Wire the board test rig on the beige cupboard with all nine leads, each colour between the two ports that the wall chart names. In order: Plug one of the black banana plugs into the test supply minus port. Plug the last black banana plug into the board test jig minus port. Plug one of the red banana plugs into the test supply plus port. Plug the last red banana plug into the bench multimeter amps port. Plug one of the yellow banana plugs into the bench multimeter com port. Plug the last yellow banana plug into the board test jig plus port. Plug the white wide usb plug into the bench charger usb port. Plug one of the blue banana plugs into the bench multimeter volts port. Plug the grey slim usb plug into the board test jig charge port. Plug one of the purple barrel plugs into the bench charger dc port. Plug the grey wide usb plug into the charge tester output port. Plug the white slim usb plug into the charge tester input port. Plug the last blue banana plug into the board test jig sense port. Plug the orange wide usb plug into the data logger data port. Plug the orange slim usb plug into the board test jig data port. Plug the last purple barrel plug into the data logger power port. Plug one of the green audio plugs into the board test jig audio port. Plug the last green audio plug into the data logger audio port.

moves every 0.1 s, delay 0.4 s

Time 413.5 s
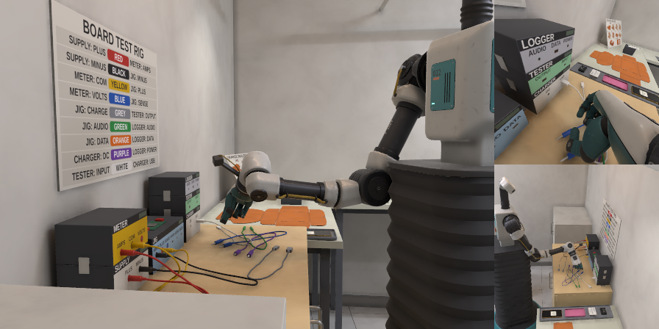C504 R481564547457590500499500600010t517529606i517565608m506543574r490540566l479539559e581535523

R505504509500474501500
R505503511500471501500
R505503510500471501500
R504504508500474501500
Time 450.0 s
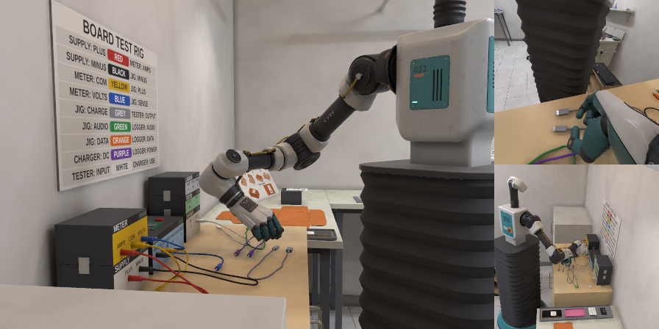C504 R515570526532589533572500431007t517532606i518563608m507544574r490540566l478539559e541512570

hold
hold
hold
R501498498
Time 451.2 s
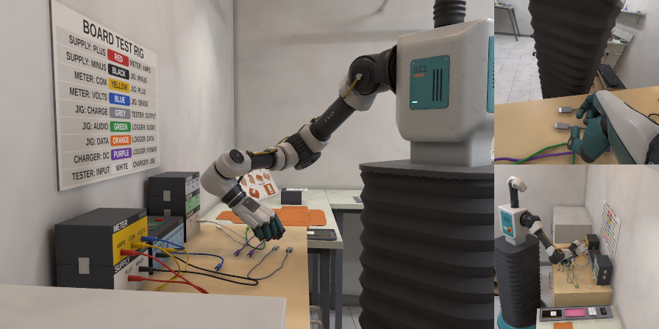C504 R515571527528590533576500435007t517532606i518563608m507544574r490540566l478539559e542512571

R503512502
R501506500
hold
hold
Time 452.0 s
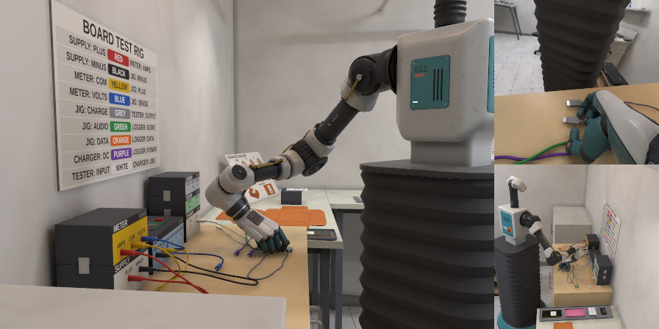C504 R517580531528590533577500436011t518528606i518565607m507544574r490540566l478539559e546517569

Rt499504500i500495500
Ri500495500
hold
Rt499497501i500496501
Rt499500500i500499500
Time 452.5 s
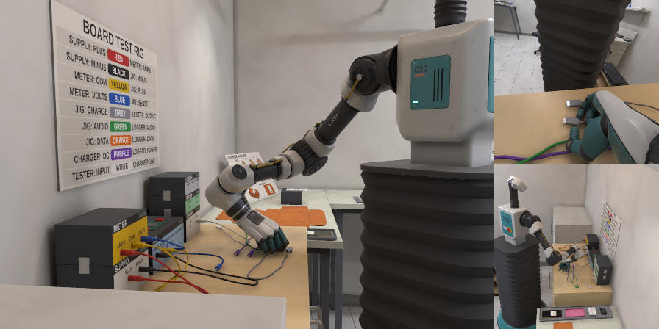C504 R517580531528590533577500436008t518530606i518563608m507544574r490540566l478539559e546517569

Rt500505498i501496498m500500498r500500498l501501498
Rt500509496i501493496m500500497r500500497
Rt500510496i501492496m500500497l501501497
Rm500500497r500500497
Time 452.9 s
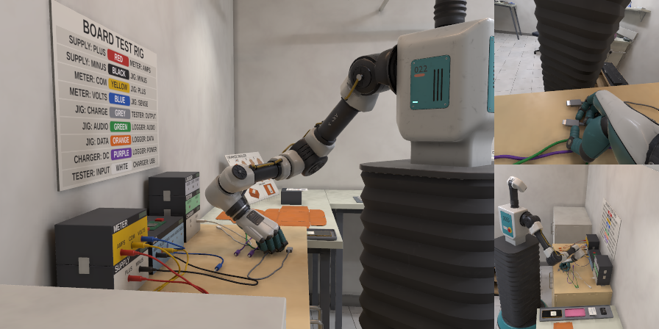C504 R517580531528590533576500436004t518532606i518558607m507544574r490540566l478539559e546517569

Rm500500497r500500497l500500498
Rm500500497l500500498
Rm500500497r500500497l500500498
hold
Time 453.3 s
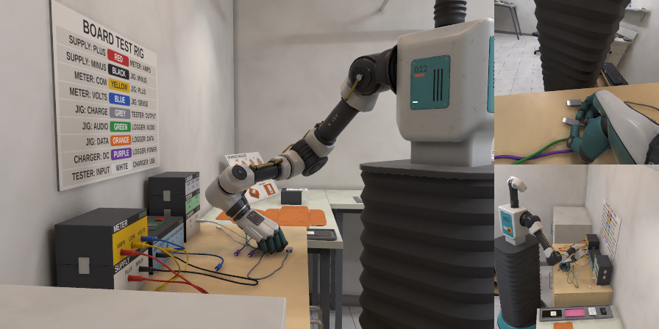C504 R517581531528590533576500436002t519533605i519557606m507544571r490540564l479540557e547517569

R501500499m500500497r500501497l500501498
R501497499
R501493499t499509496m500500497r500501498l500501498
R501489499
R501485499t499506498i501493498m500501498r500501498l500501498
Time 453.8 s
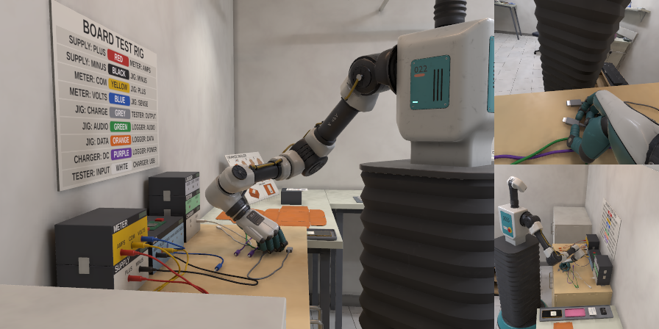C504 R517581531528590533576500436002t519534606i519558606m507544567r490540560l479540554e547517569

R500482499t500503499i501496499
R499483497502503499500r500501499
R498486494504509496500i501496498
R497489490506516493500l501500501
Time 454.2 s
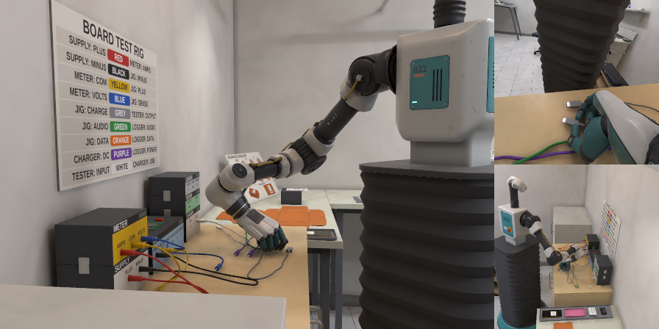C504 R518579531528590533576500435002t518534606i518558607m507544564r490541557l478541552e546515571

R496488487508522490500
R495484483509526488500
R493479477509527487500
R491474469507524487500
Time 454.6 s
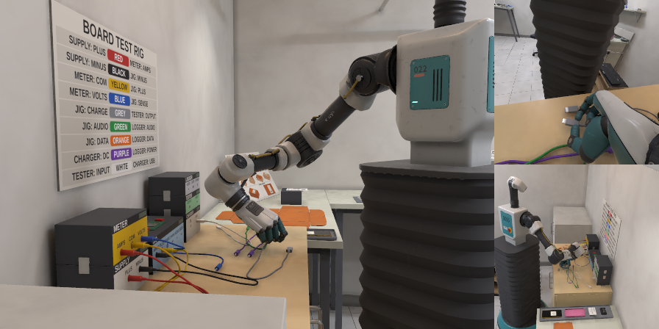C504 R517573530531589534574500432003t518534606i519557608m507545563r490542556l478542551e543511573

R488469459505520488500
R485468452503517492500
R482470448501516498500
R480475447499512505500
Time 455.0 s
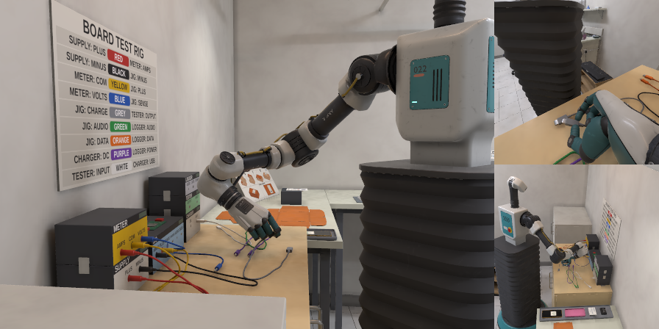C504 R516568524553579530549500413003t518534606i519557608m507545563r490542556l479542551e540510571

R479479446497507512500t500504498m500500501
R477481446497507515500
R475483448498513512500
R474485456499521507500
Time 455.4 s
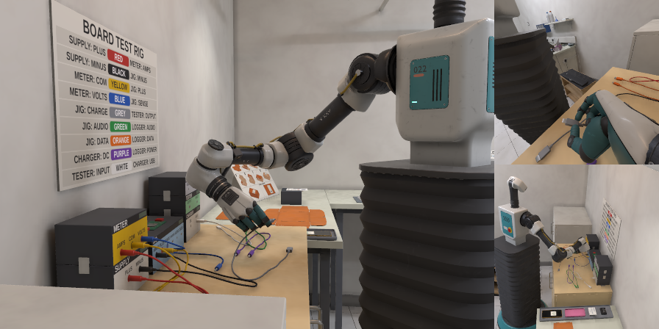C504 R511556507567571519527500404003t518534606i519557608m507545563r490542556l479542551e535513564

R473488466499527503500t500505497i501495497m500500499
R474491477500530503500t500506497i501494496r500501500
R476494485500531503500t500507497i501493496
R478496490501531505500t500508496i501492496l500500499
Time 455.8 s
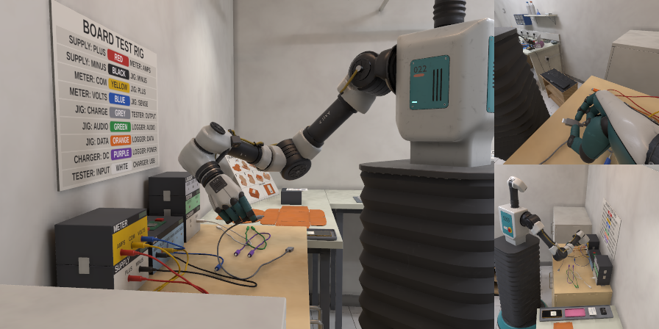C504 R502550487557581509515501401003t518534606i519557608m507545564r490542556l479542551e532519553

R479497493502531507500t500509495i501491495
R480497495504531509500i502491495
R482498497506530510500t501510495i502490495
R484499500508529511500
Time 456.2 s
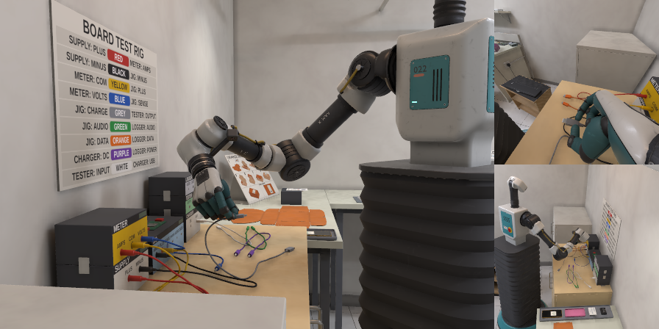C504 R492546476554584489479500402002t518534606i519557608m507545563r490543556l479542551e532518553

R486501504509528510500
R489502507510529509500
R492504510510529508500
R496505512509530506500
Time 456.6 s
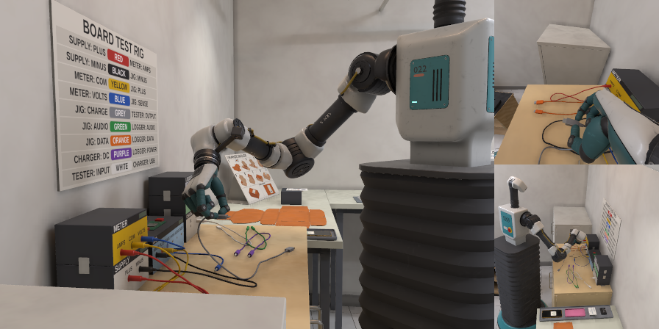C504 R483546473538589474443500418002t518534606i519557608m507545563r490543556l478542551e536518559

R498505514508530504500
R499506515507531502500
R500506515505531501500
R501507516503532500500
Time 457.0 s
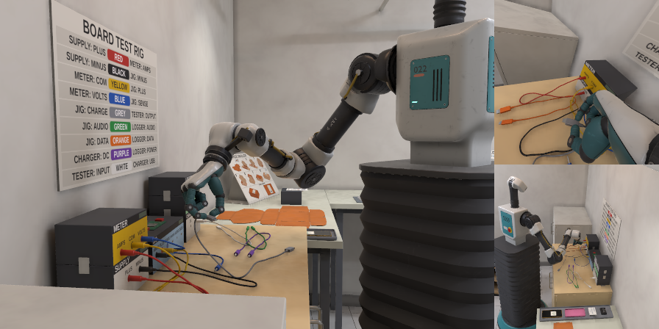C504 R477547475517595475417500444002t518534606i519557608m507545563r490543556l478542551e544526555

R502507517500532500500
R502508519498532500500
R502509520495530501500
R502509521493530502500
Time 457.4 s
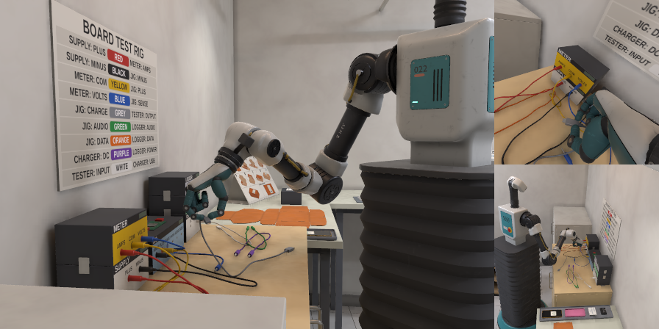C504 R476549481504597478402500481002t518534606i519557608m507545563r490543556l478542551e554536544

R502509521492530503500
R501509521492530504500t500507497i501493496r499500499
R500510520492530505500t500505498i501495497
R498510519494530505500
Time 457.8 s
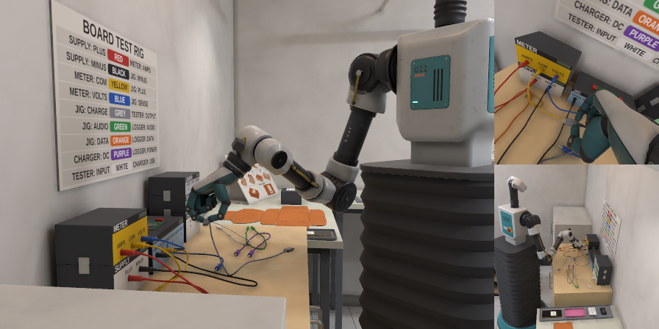C504 R475551487494597475402500521002t518534606i519557608m507545563r490543556l478542551e561540538

R497511518496531504500l500500501
R495511518498531503500r500500501
R494512517499532502500t500506497i501494497
R492513516500532501500t500507497
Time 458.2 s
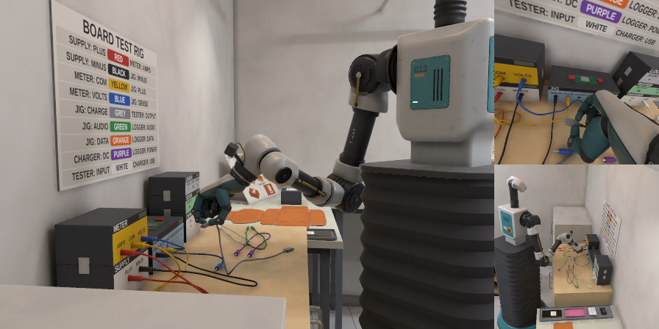C504 R475555495479593469418500557002t518534606i518557608m507545563r490543556l478542550e568541539

R490514515500532501500t500506497r500500499
R489515515500531501500t500505498i501495497
R488515516500531500500
R488515516501530500500
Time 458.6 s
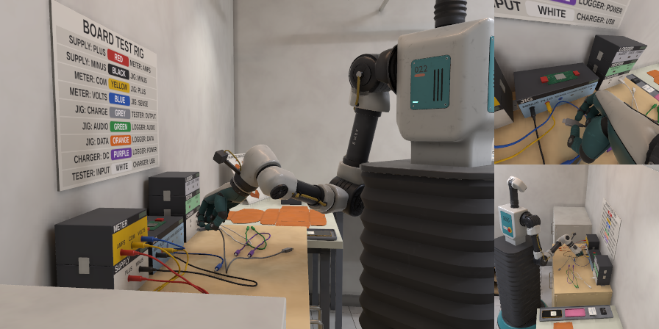C504 R473559503463590477447500585002t518534606i519557608m507545563r490543557l478542551e569542532

R487514515501528500500
R490512511501523500500
R493508508501517500500
R497505505501510500500m500500501
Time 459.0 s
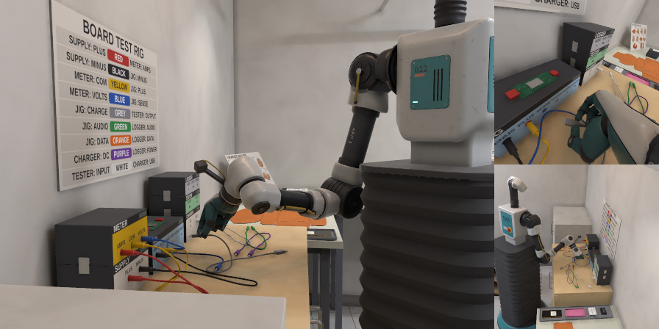C504 R468566509456590493485500599003t518534607i518557608m507545563r490543556l478542551e562542525

R499501503500505500500r500500501
hold
hold
hold
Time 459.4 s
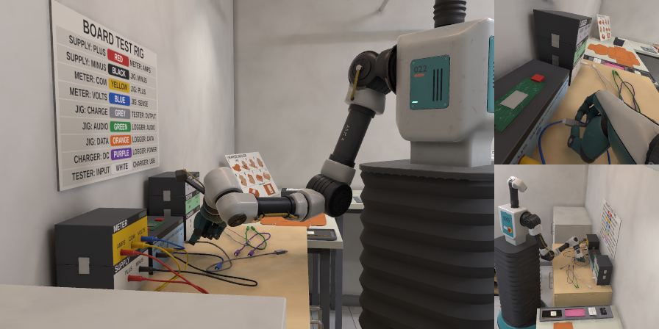C504 R464571515456590508516499599003t518534607i518557608m507545563r490543556l478542551e552539519

R493498500502501500500
R487497501503503500500
R483497502504504500500
R486497502504504500500
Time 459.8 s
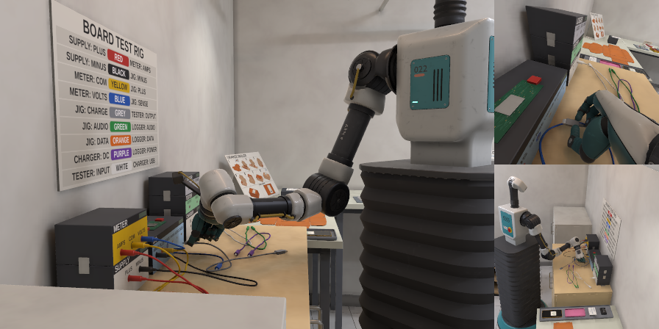C504 R463572516457590510521499598003t518534607i518557608m507545564r490543557l478542551e551539519

R491497501
hold
hold
hold
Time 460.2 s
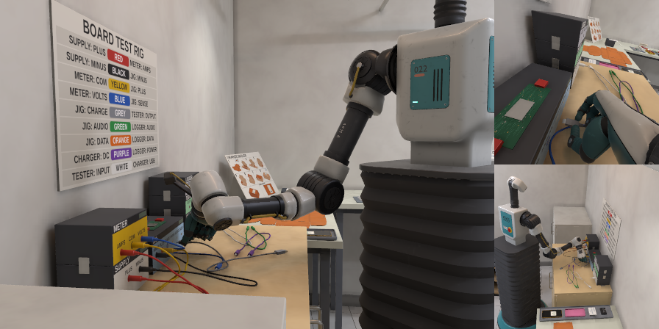C504 R459571517458589515524495597003t518534607i518557608m507545564r490543557l478542551e547537516

hold
R500499501t500507496i501493496
R498500501500501500500t501510495i502491495
R497499501r500500499
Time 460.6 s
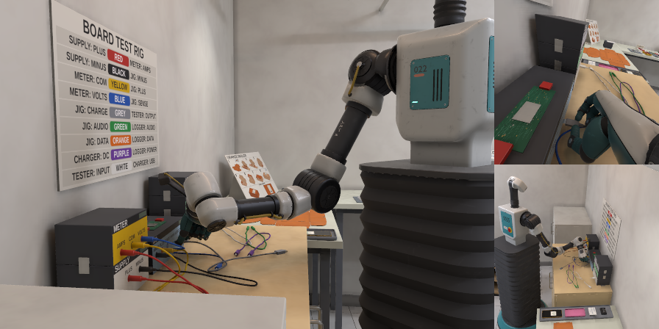C504 R457571517458589517526494596003t518534607i518557608m507545564r490543557l478542551e544536514

Rm500500499
R497498500t502512494i502488493
R497498500500500499500t503514493i502487492
R496496500499500493500t503516492i502485491
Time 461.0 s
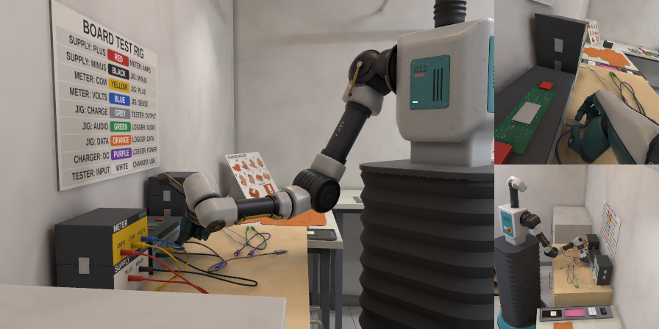C504 R456571517458589517526494596002t518534606i519557608m507545564r490543557l478542551e544536514

R496495500498500488500t504518490i502483489
R497497500499500496500t504520488i504482487
R498501500501499508500t505520488i505481486
R500504499503499518500
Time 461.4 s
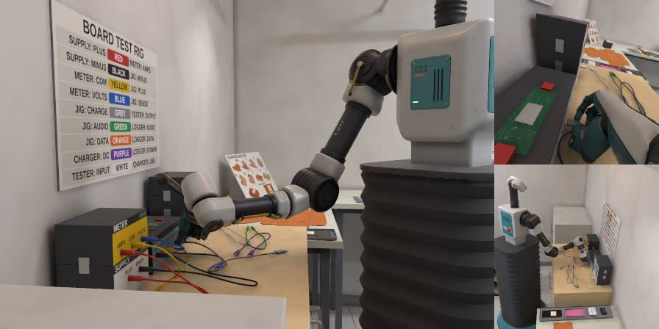C504 R456571517459589517526494596002t516534606i519557608m507545563r490543556l478542551e543535514

R500504499503500520500
R500502499502500515500
hold
hold
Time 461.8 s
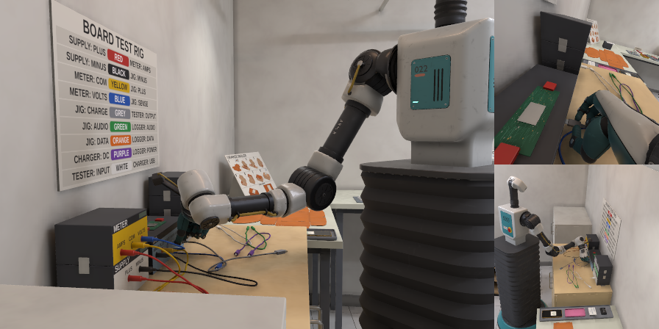C504 R455571517460590517526494596002t515535606i518557609m507545563r490543556l478542551e541534514

hold
R498496500498500493500
R497493500497500485500
R496491501497500479500
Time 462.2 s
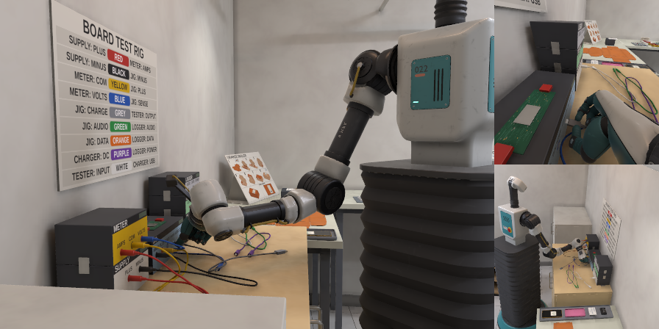C504 R455572517446582519527495596002t516534606i518557609m507545563r490543556l478542551e547537515

R495492500498500481500
R496496500499500494500
R497499500501500509500
R499502500503500519500
